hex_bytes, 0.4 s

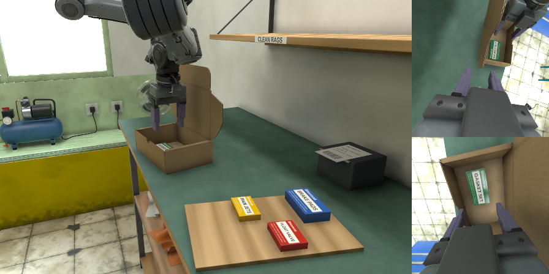R -117 271 912, -6 99 10, 85 0 52, 71. L -135 168 1129, 23 82 -53, -85 -9 -52, 41. Base. Camera 378, 0 32 95, 100 1 0

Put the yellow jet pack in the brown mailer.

38A7F67337FF7F885A3FC800800800800800800901800800800
